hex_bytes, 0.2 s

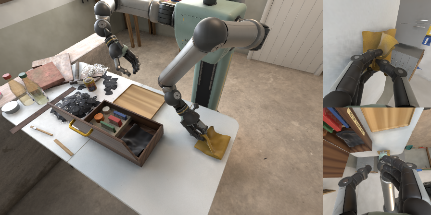R -165 488 683, 52 66 -54, 67 7 74, 26, tips 0 -23 145, 23 21 147, 0 21 147, -23 22 146. L 166 694 446, 60 68 -42, 56 -74 -38, 0, tips 0 5 144, 23 3 145, 0 -11 150, -23 3 144. Base. Camera 729, -3 74 67, 100 4 0

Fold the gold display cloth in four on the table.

800800800800800800C8B800800800800800800800800800800800800800800800800800800CEB8009328248006EA80E8006FC8188006DD80E800800800
